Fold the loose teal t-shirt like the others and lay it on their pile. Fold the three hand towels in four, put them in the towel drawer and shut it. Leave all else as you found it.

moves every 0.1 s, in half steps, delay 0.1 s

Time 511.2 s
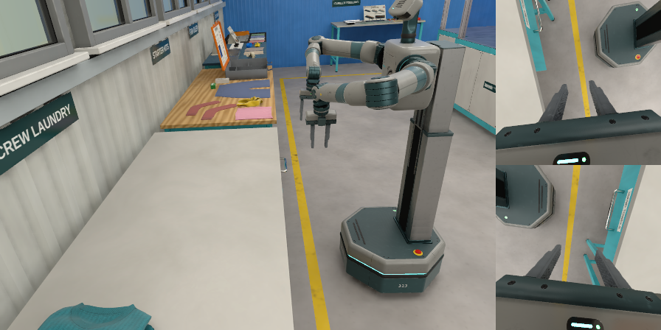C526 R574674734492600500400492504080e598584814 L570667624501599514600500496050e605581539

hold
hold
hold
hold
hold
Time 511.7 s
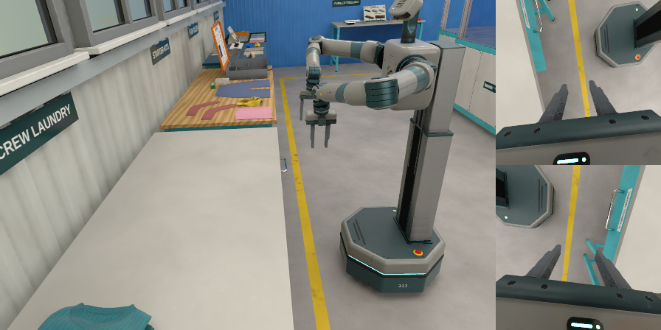C526 R574674734492600500400492504080e598584814 L570667624501599514600500496050e605581539

done
